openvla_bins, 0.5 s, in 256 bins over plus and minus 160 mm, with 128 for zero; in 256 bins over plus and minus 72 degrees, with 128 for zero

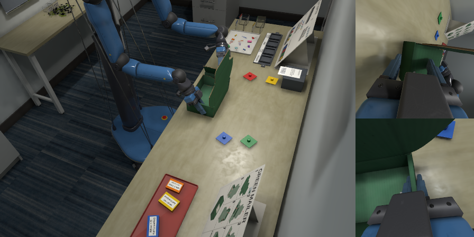R 134 -41 1488, 58 73 35, -43 64 -63, 14. L 250 -266 1602, 1 99 -12, -34 -11 -94, 70. Base. Camera 1923, -8 -68 -73

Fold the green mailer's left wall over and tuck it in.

128 128 128 128 128 128 18 112 163 110 151 136 109 158 128 128 128
